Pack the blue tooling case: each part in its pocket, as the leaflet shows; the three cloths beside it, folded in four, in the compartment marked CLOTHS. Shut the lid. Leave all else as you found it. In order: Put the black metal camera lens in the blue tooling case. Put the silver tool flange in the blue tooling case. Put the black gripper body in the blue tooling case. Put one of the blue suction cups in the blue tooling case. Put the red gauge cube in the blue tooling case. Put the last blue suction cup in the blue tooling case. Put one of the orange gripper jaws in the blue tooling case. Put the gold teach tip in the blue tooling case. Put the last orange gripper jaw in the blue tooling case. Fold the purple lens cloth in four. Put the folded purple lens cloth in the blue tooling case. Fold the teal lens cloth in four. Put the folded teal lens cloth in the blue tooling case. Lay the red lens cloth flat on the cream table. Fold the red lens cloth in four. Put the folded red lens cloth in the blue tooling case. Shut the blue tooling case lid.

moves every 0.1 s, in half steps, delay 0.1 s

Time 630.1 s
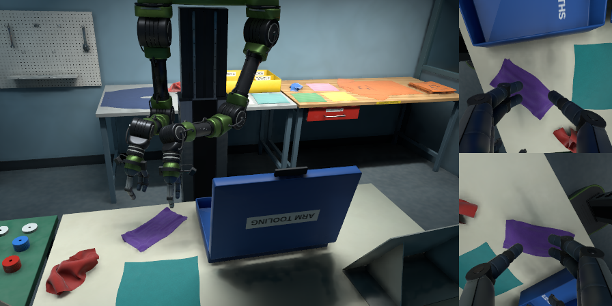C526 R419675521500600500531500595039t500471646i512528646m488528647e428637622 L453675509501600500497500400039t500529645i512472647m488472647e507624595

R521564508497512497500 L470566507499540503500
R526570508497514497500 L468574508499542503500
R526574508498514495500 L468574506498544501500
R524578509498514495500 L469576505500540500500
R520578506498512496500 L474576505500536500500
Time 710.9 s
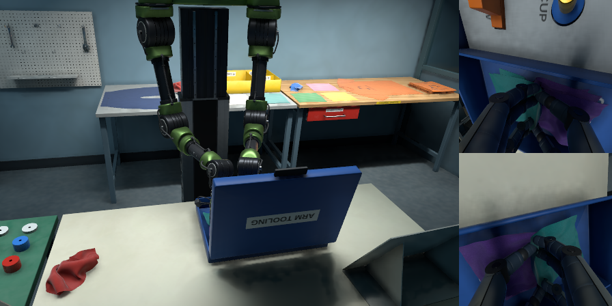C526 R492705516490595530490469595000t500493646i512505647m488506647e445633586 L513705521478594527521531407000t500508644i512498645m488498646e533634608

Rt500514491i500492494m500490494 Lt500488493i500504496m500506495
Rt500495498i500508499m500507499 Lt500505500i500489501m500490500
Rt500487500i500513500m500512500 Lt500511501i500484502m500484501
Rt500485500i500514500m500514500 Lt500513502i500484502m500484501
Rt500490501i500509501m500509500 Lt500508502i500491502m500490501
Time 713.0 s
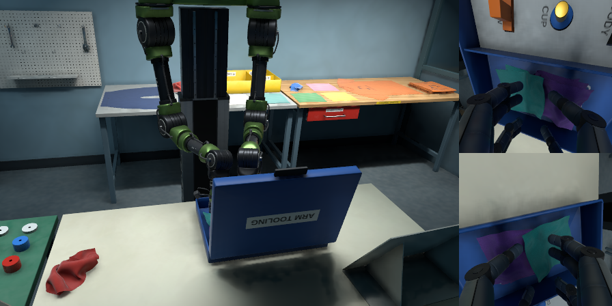C526 R491695515491597524489475596040t500471645i512528646m488528647e443634589 L513695520480596521521526406040t500529645i512472646m488472647e533634610

R473430499479492492500 L499430503481502482500
R472430497478490490500 L499432503481502482500
R473432499479490492500 L499432503481502482500
R475434498479490492500 L500436504481502482500
R479446498482492493500 L499446503485502485500
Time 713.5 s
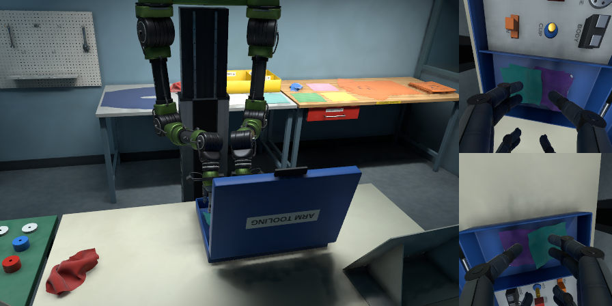C526 R486680514496600509482490598040t500471645i512528646m488528647e437636597 L513680520492599508522510403040t500529645i512472646m488472647e532636616

R485460500487496495500 L499460503489500490500
R491478500 L499476503
R496488500 L501488502497500497500
L501496502
hold
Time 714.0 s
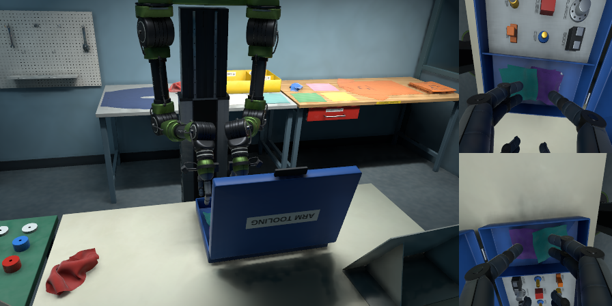C526 R483673513500600500479500598040t500471645i512528646m488528647e434637601 L513672520500600500522500403040t500529645i512472646m488472647e532636618

hold
B500497500
B500489500
B500477500
R494500501499498498500 B500465500
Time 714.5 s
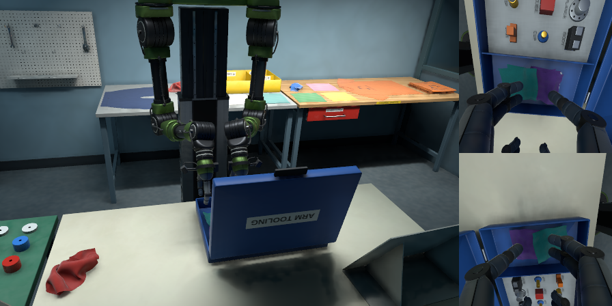C526 R482672513499600500479500598040t500471645i512528646m488528647e432637601 L513673520500600500522500402040t500529645i512472646m488472647e530636618

B500455500
B501447500
B501441500
B501438500
B500437500
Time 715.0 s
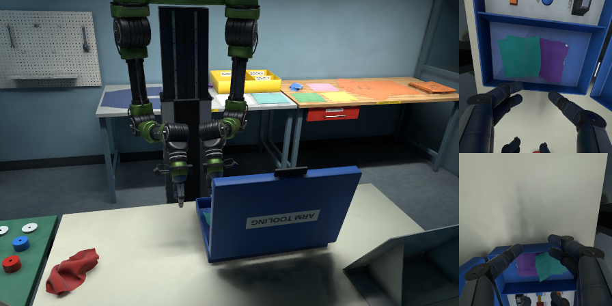C526 R457673507500600500478500597040t500471645i512528646m488528647e408637595 L488672514500600500522500402040t500529645i512472646m488472647e506636612

B500440500
B500444500
B501451500
B500460500
B500472500
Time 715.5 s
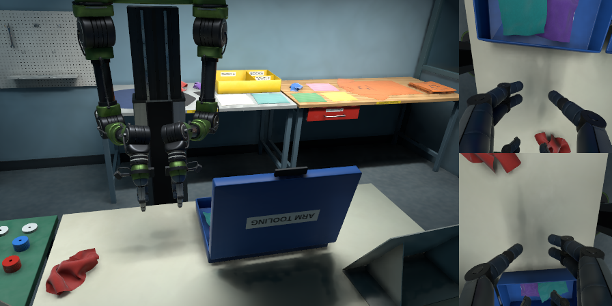C526 R426673500500600500478500597040t500471645i512528646m488528647e378637589 L457672507500600500522500402040t500529645i512472646m488472647e476636606

B500484500
hold
hold
hold
hold
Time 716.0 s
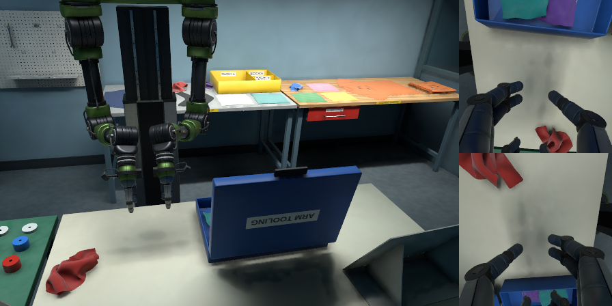C526 R419673499500600500478500597040t500471645i512528646m488528647e370637587 L450673506500600500522500402040t500529645i512472646m488472647e469636604

hold
hold
hold
hold
hold
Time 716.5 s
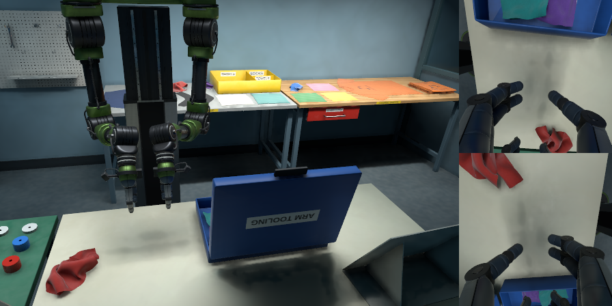C526 R419673499500600500478500597040t500471645i512528646m488528647e370637587 L450673505500600500522500402040t500529645i512472646m488472647e469636604

R490498498500504500500t500497500i500503500m500503500 L496500502t500503500i500497500m500497500
R476498491500508500500t500489500i500511500m500511500 L490500498500502500500t500511500i500489500m500489500
R454498481500514500500t500484500i500516500m500516500 L479500492500504500500t500516500i500484500m500484500
R437500471500518500500 L471500489
R421500465500522500500 L461500487500506500500
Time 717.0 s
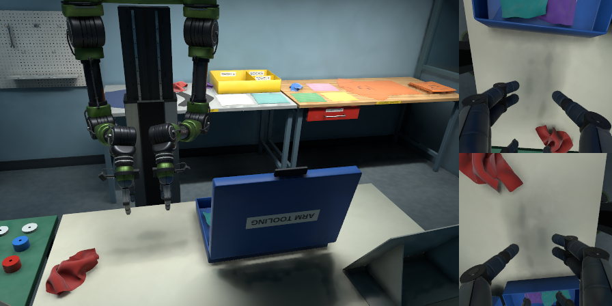C526 R416672497500600500481500598058t500462645i512537647m488536647e370637587 L449673505500600500521500402058t500538645i512463647m488463647e468636603

R412500460500526500500 L456500485500508500500
R410498459498528501500 L452500482500508500500
R409498458498528501500 L451500483500508500500
R410498459498528501500 L452500480500508500500
R409498458501528502500 L451502483500508500500
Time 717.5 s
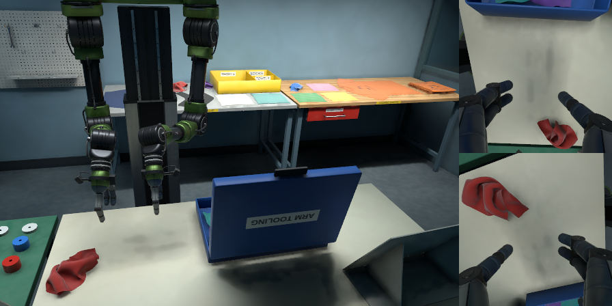C526 R398673489500600500500500600072t500455645i512544646m488544647e368637585 L440673501500600500516500401072t500545645i512456646m488456647e465635598

R410498459501528502500 L452502482498508501500
R410498459501528502500 L452502482498508501500
R412498460498526501500 L457500482498508501500
R420496463498524501500 L461500487
R437498471498518501500 L470500492501504502500
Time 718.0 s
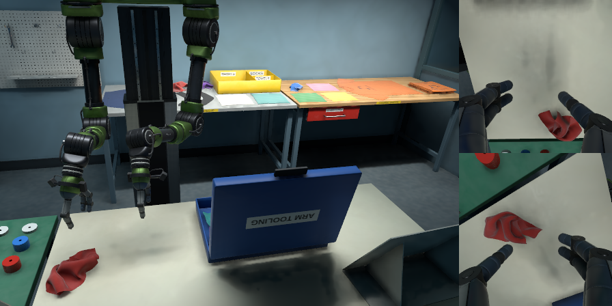C526 R379673479500600500520499598072t500455645i512544646m488544647e368636580 L429674497500600500510500401072t500545645i512456646m488456647e461633593

R454498481499514503500 L480498494
R474498492 L490500498500502500500
hold
R498496501500502500500
R501498502
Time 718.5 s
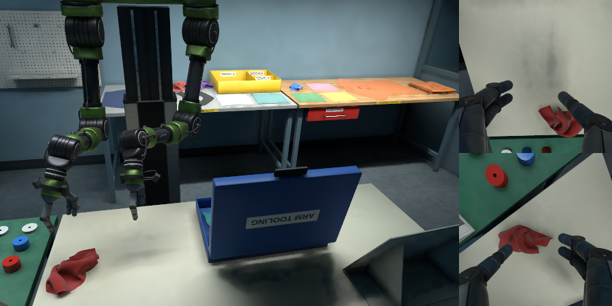C526 R369673475500600500529500596072t500455645i512544646m488544647e367635576 L425674495500600500508500400072t500545645i512456646m488456647e459632590

hold
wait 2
R508504499500496500500t500505500i500496500m500496500
R519514494500494500500t500512500i500488500m500488500
R536530486500488500500t500512500i500488500m500488500
R551544482500484500500t500512500i500488500m500488500
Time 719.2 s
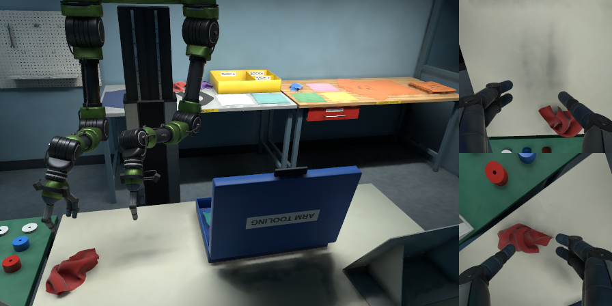C526 R371674474500600500528500596058t500462645i512537646m488537647e367635575 L425674495500600500508500400072t500545645i512456646m488456647e459632590

R567560474498478501500t500511500i500489500m500489500
R578570469498474501500t500508499i500494499m500494499
R583576465498472501500t500502500i500498500m500497500
R581578466499474498500t500505499i500496499m500496499
R565576473499478498500t500515495i500488497m500488497
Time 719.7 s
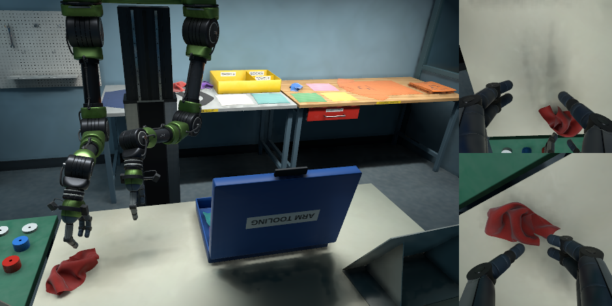C526 R385688468499600500511500599035t500474645i512526646m488526646e370634571 L425674495500600500508500400072t500545645i512456646m488456647e459632590

R547572483499484498500t500502500i500499500m500498500
R525560491t500496502i500501501m500502501
R513552499t500492503i500504502
R504546500500500500500
R501542502
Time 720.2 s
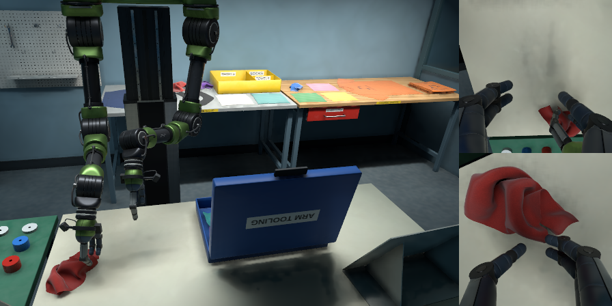C526 R393702464500600501502499600031t500476645i512523646m488523646e373632565 L425674495500600500508500400072t500545645i512456646m488456647e459632590

R501536502 L501498502
R501530502
R501522502
R501516502
hold
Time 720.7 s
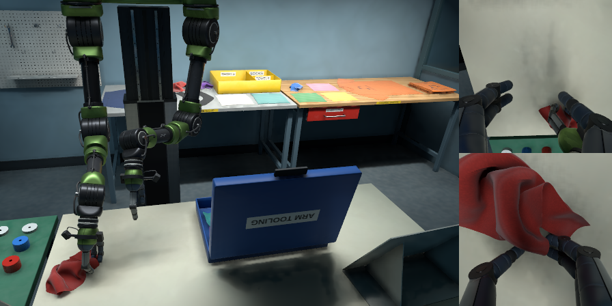C526 R393709464500600501503499600032t500475645i512524647m488524646e373631562 L425674495500600500508500400072t500545645i512456646m488456647e459632590

hold
hold
hold
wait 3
Rt500504500i500496500m500496500
Rt500505500i500495500
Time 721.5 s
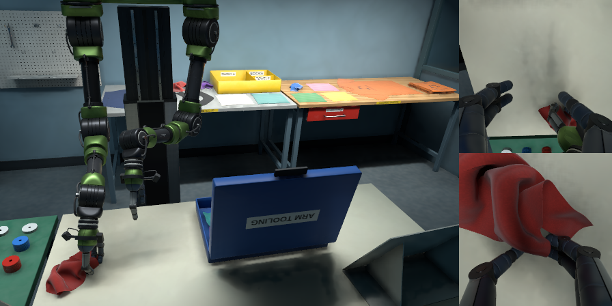C526 R393710464500600501503499600031t500475645i512524647m488524646e373631562 L425674495500600500508500400072t500545645i512456646m488456647e459632590

Rt500505500i500495500m500496500
Rt500505500i500495500m500496500
Rt500505500i500495500m500496500
Rt500505500i500495500m500496500
Rt500505500i500495500m500496500
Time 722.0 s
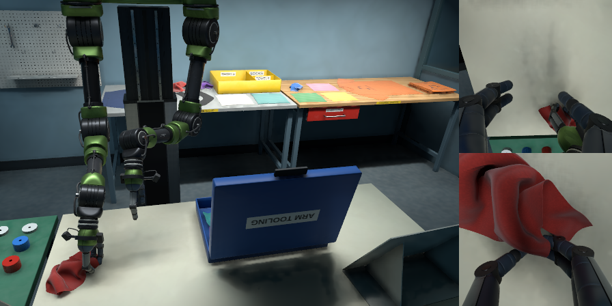C526 R393710464500600501503499600017t500483646i512516647m488517646e373631562 L425674495500600500508500400072t500545645i512456646m488456647e459632590

Rt500505500i500495500m500496500
Rt500505500i500495500m500496500
Rt500505500i500495500m500496500
Rt500505500i500495500m500496500
Rt500505500i500495500m500495500
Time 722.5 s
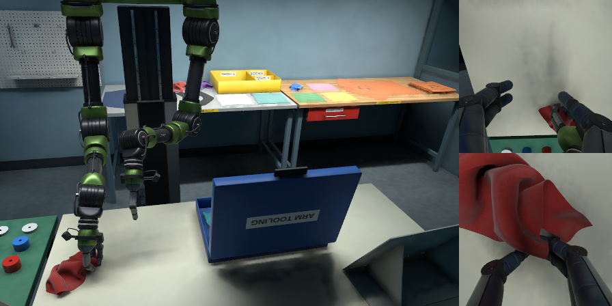C526 R393710464500600501503499600003t500490646i512509647m488512646e373631562 L425674495500600500508500400072t500545645i512456646m488456647e459632590

Rt500505500i500495500m500495500
Rt500505500i500494500m500495500
Rt500505500i500494500m500495500
Rt500505499i500494499m500495500
Rt500503499m500494500
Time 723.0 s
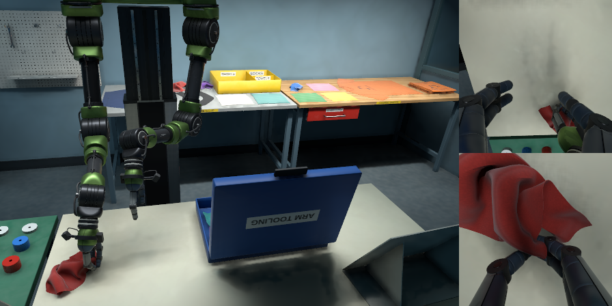C526 R393710464500600501503499600000t500494647i512506649m488506647e373631562 L425674495500600500508500400072t500545645i512456646m488456647e459632590

Rt500509496i500491496m500495498
Rt500521489i500482491m500486493
Rt500531480i500474485m500479487
Rt500532477i500472483m500477485
Rt500530479m500478487
Rt500528480
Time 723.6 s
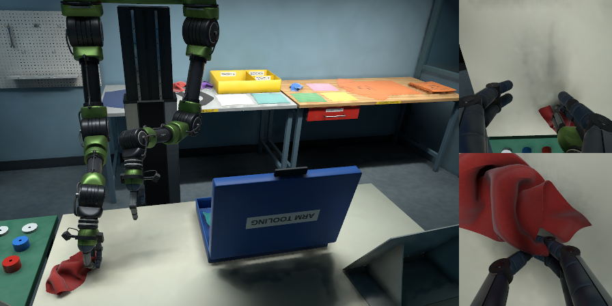C526 R393710464500600501503499600000t500499644i512504648m488501645e373631562 L425674495500600500508500400072t500545645i512456646m488456647e459632590

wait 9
R501488502 L506498504499500503500
R502476504 L512496508499498503500
R502460504 L520494511500498504500
R502450505 L528492514498496505500
R502442505 L537492519499494507500
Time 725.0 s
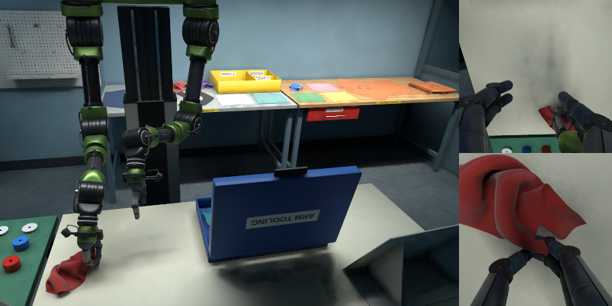C526 R393706464500600501503499600000t500499645i512504648m488501645e373631563 L427673496498600500509500400072t500545645i512456646m488456647e460632592

R502440505 L544490520498494510500
R502440505 L547488521498492510500
R505438506497500499500 L549488522498492510500
R509434509 L549488522498492510500
R512432512496498500500 L549490522498494510500
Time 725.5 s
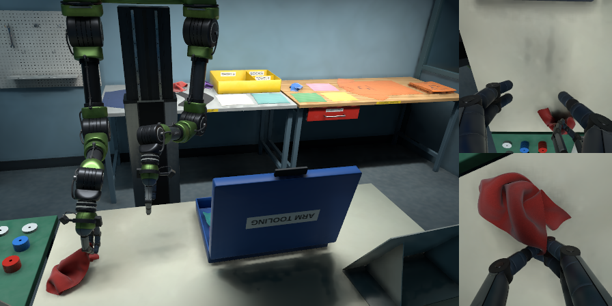C526 R394694465500600500503500600000t500499645i512504648m488501645e372632566 L436671500492600498514499401072t500545645i512456646m488456647e465635598

R516428517 L549490522498494510500
R517430519496500500500 L547490521498494510500
R515448515 L533492516499494507500
R509472509498500501500
hold
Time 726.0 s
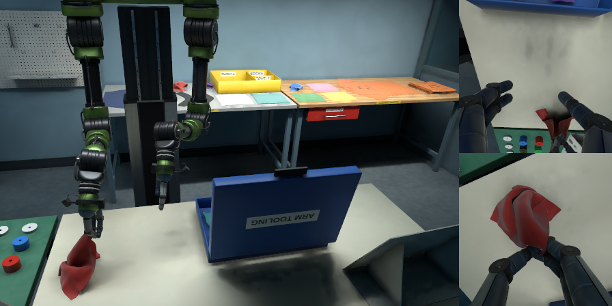C526 R397680468500600497502503600000t500499644i512504648m488501645e372633570 L445669503485599496519499402072t500545645i512456646m488456647e469636604

hold
hold
hold
hold
R509474511497500499500 L517494508497498503500
R519448518496500500500 L533492514497496508500
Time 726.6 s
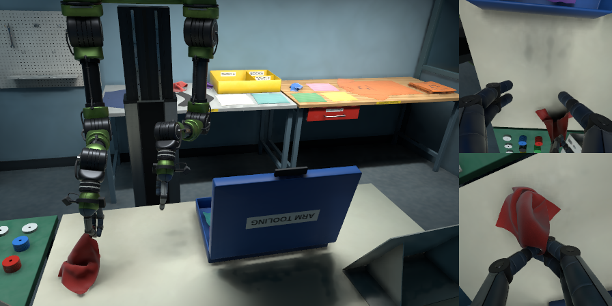C526 R397680468500600497502503600000t500499644i512504648m488501645e373633570 L445669503485599496519499402072t500545645i512456646m488456647e469636605

R526426524494500501500 L547488521498494510500
R529420526492500501500 L548488524498492510500
R529420526491498500500 L549488522498492510500
R530422528493498499500 L549490522498492510500
R530424528493498499500 L548490520498492510500
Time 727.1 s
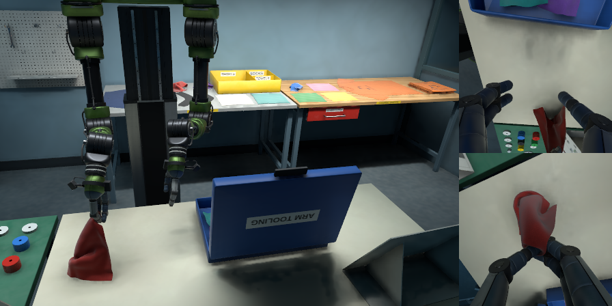C526 R402666472500600492501508600000t500499644i512504648m488501645e373634573 L453667507479598493524498403072t500545645i512456646m488456647e471637610

R531426530494500501500 L547488521498492510500
R533426534492500501500 L547490523498492510500
R536428536492498501500 L547488523496494511500
R539430539491498500500 L549490522496494511500
R540434541493496499500 L549488522498492510500
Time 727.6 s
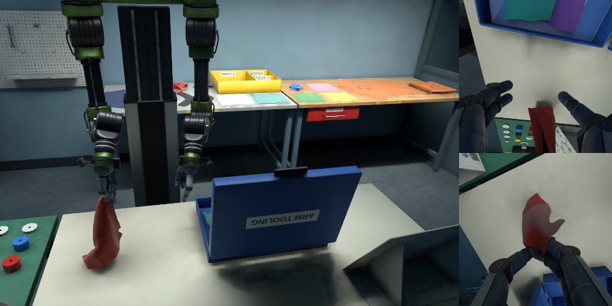C526 R409651478500599486500514599000t500499644i512504648m488501645e375634574 L463665511472596490529499404072t500545645i512456646m488456647e473637616

R541438543493496499500 L549488522498492510500
R544440544493496499500 L547488523498492510500
R545442548491498500500 L547490521498492510500
R546442549491498500500 L545490522498492510500
R545444548492496501500 L541490519497494508500
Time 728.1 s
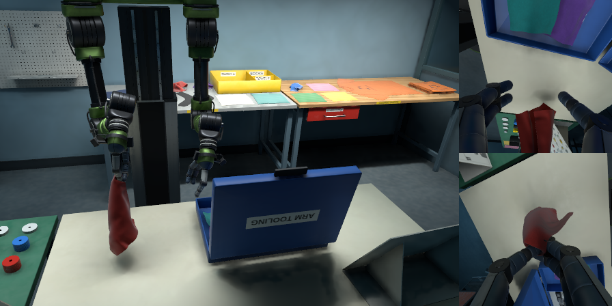C526 R418638487501598480498520598000t500499644i512504648m488501645e378634575 L474663515466593487534499406072t500545645i512456646m488456647e472637620

R544446544494496501500 L534490518499496507500
R536456536496496500500 L527492512498496505500
R526466528496498500500 L519496509
R514480518 L511498506499498503500
hold
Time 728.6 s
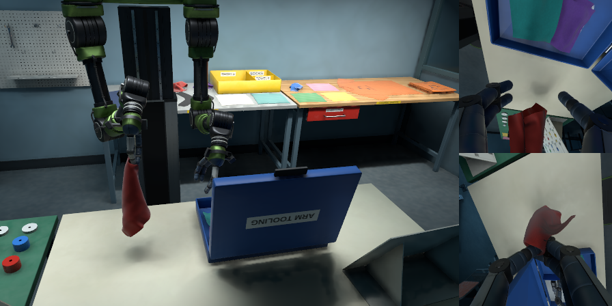C526 R427627495501597475496525597000t500500644i512504648m488501645e382634576 L481662518461591484538500407072t500545645i512456646m488456647e472637622

hold
hold
hold
hold
R496500502
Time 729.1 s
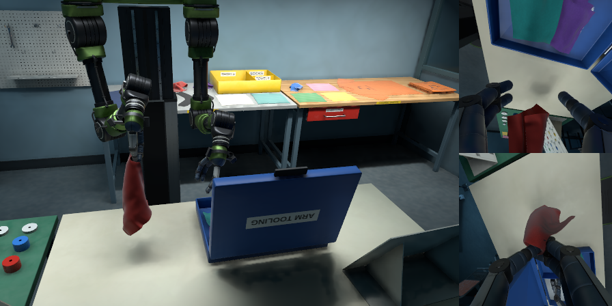C526 R428626496501597474495526597000t500500644i512504648m488501645e383633576 L482661518461590484538500408072t500545645i512456646m488456647e472637622

hold
hold
hold
L499498503
hold
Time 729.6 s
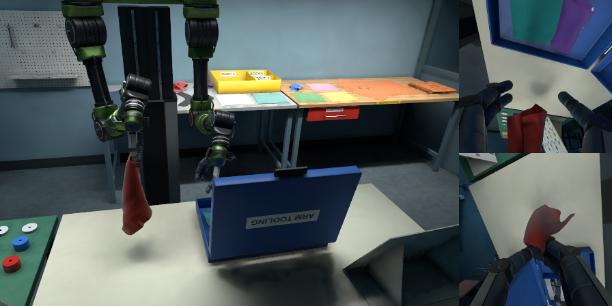C526 R427626496501597474495526597000t500500644i512504648m488501645e383633576 L482661518461590484538500408072t500545645i512456646m488456647e472637622

hold
hold
hold
hold
hold
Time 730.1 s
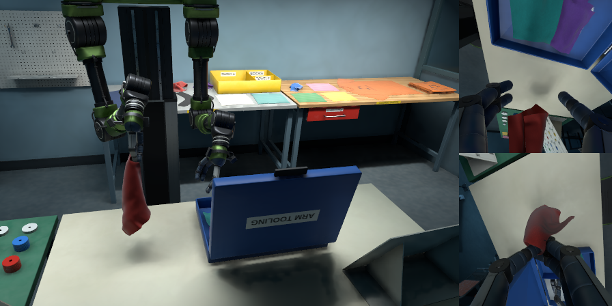C526 R427626496501597474495526597000t500500644i512504648m488501645e383633576 L482661518461590484538500408072t500545645i512456646m488456647e472637622

hold
hold
hold
hold
hold
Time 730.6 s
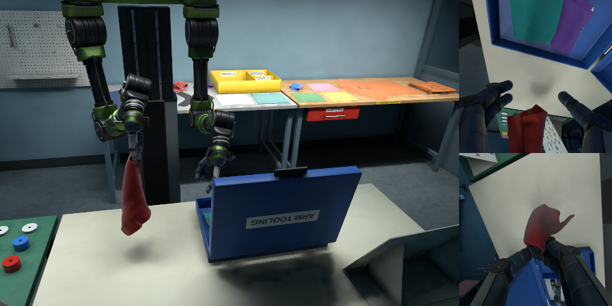C526 R427626496501597474495526597000t500500644i512504648m488501645e383633576 L482661518461590484538500408072t500545645i512456646m488456647e472637622

hold
hold
hold
R497500499499504498500 L495500502500498500500t500495500i500505500m500505500
R497500497500508496500 L491500504499496503500
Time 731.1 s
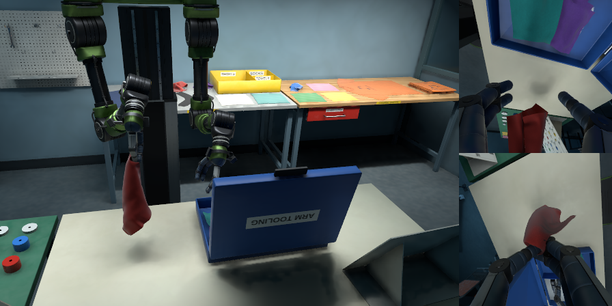C526 R427626496501597474495526597000t500500644i512504648m488501645e383633576 L482661518461590484538500408072t500545645i512456646m488456647e472637622

R495502494500516491500 L485502505495492504500t500495500i500505500m500505500
R493502490501524488500 L479502507494488507500t500495500i500505500m500505500
R492504486502532486500 L471504509492484508500t500495500i500505500m500505500
R490506483503538483500 L465504511491480510500i500503500m500503500
R490506483503540481500 L459506512489478514500t500487498i500510499m500510499
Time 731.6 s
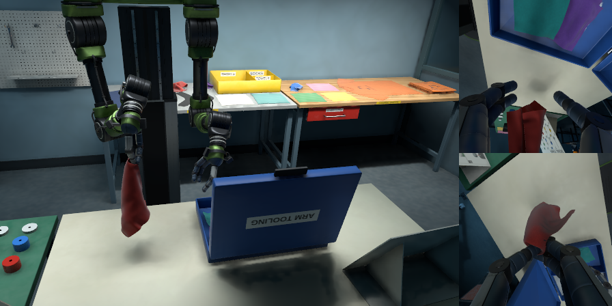C526 R426627494504597475512524596000t500500644i512504648m488501645e383633575 L478662519459588478545499411056t500537645i512464646m488464647e470637626

R489506481503542481500 L457508512489476514500t500496500i500503500m500503500
R490506483503542481500 L453508512487474515500t500502500i500499500m500499500
R489508481503542481500 L453508512487474515500t500506501m500497500
R489506481503542481500 L454508514487476515500m500498500
R489506481503542481500m500480488 L456508513487476515500i500499500
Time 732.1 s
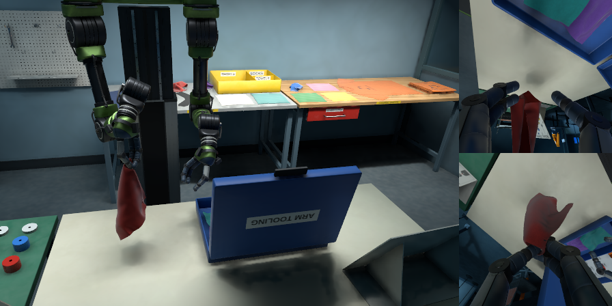C526 R425629489510596475544518588000t500500644i512504648m488501645e384632572 L469664521455581462561497421052t500535645i512466646m488466646e469635638

R490506483503542481500 L456508513489476516500
R490508483503542481500 L455508511489474516500
R489508481503542481500 L455508511489476514500
R489506481503542483500 L457508512489476514500
R491506484503538483500 L463506510490480511500
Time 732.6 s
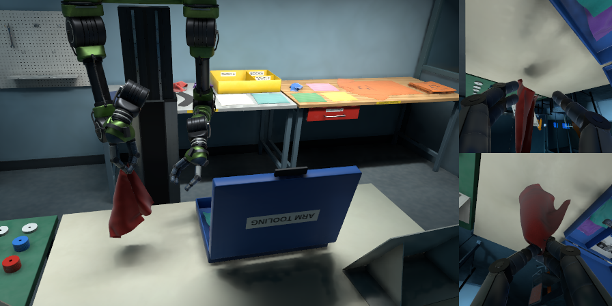C526 R423631485515595473570509570000t500500644i512504648m488501645e385631568 L459666523455573448574498433053t500535645i512466646m488466646e473632649

R492504486502532486500 L469504509491484510500
R493504490501524488500 L476502506492488508500
R495502494501518493500 L483502506496492506500
L491502504497494503500
L495500502
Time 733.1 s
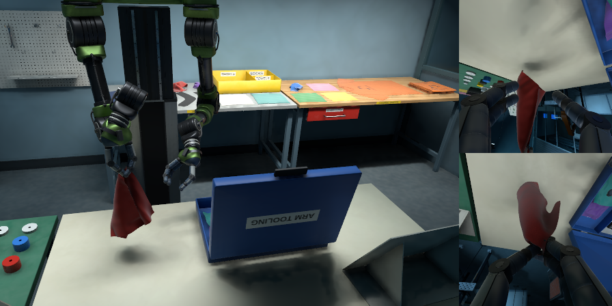C526 R422632482518594471584501555000t500500644i512504648m488501645e386630565 L454666524457567440581500441053t500535645i512466646m488466646e478631653

hold
hold
hold
hold
hold
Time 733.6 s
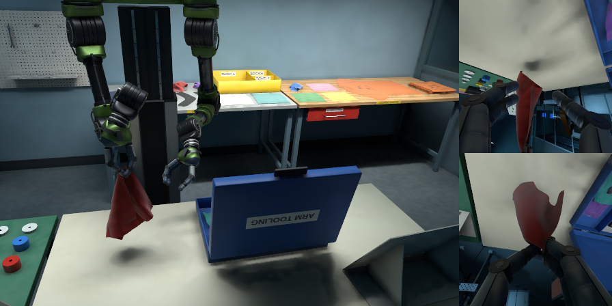C526 R422632482518594471584501554000t500500644i512504648m488501645e386630565 L454667524457567439582500442053t500535645i512466646m488466646e479631653

hold
hold
hold
hold
R498498501499500498500
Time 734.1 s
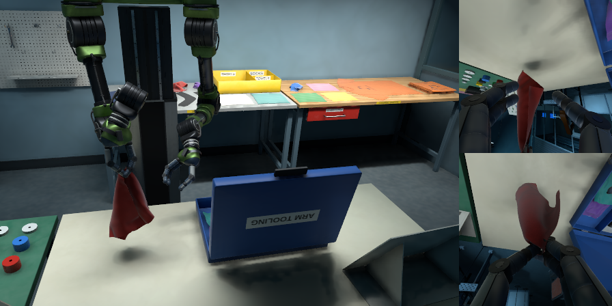C526 R422632482518594471584501554000t500500644i512504648m488501645e386630565 L454667524457567439582500442053t500535645i512466646m488466646e479631653

hold
hold
hold
hold
hold
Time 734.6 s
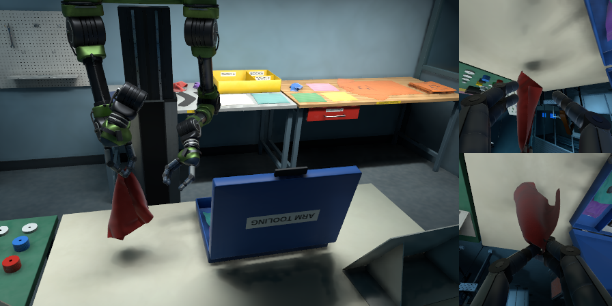C526 R422632482518594471584500554000t500500644i512504648m488501645e386630565 L454667524457567439582500442053t500535645i512466646m488466646e479631653

hold
hold
hold
hold
hold
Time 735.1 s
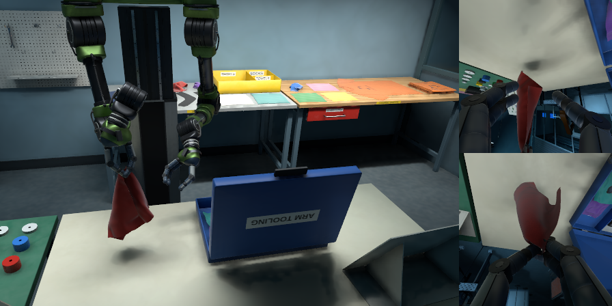C526 R422632482518594471584500554000t500500644i512504648m488501645e386630565 L454667524457567439582500442053t500535645i512466646m488466646e479631653

hold
hold
hold
hold
hold
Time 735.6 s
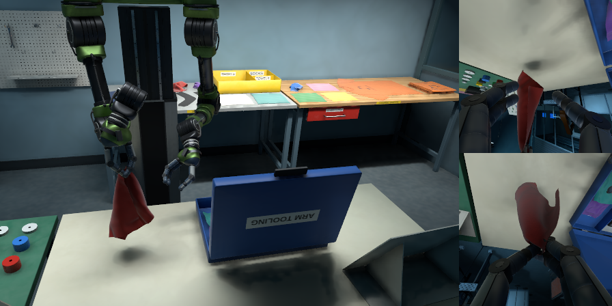C526 R422632482518594471584500554000t500500644i512504648m488501645e386630565 L454667524457567439582500442053t500535645i512466646m488466646e479631653

hold
hold
hold
hold
hold
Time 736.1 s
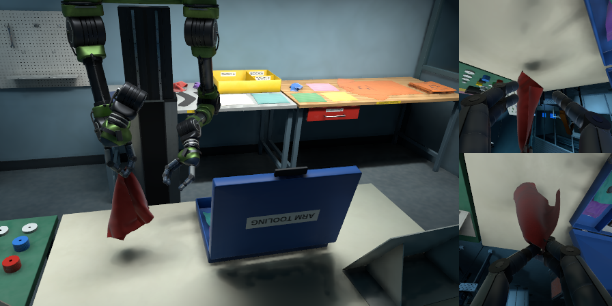C526 R422632482518594471584500554000t500500644i512504648m488501645e386630565 L454667524457567439582500442053t500535645i512466646m488466646e479631653

hold
hold
hold
hold
hold
